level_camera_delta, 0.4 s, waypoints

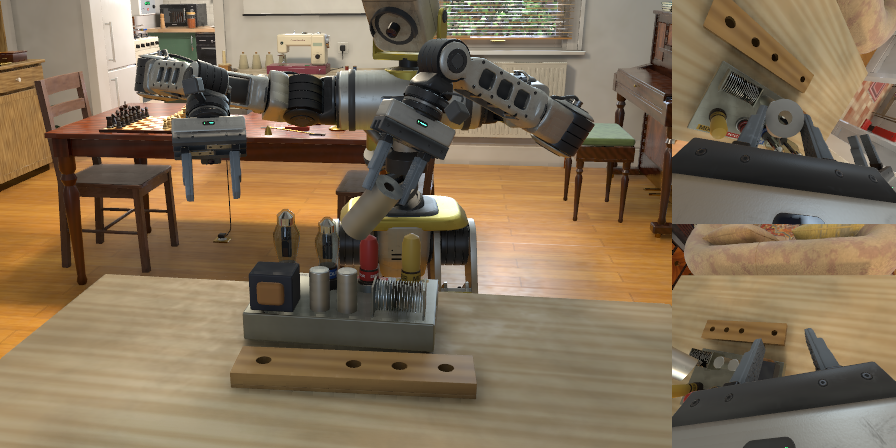R -186 285 1049, 13 67 -73, -98 0 -18, 57. L 71 286 1044, -42 87 -27, -86 -47 -17, 46. Camera 1355, 0 31 95, 100 1 0

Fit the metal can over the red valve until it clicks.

R500500500 L491473541469534481490
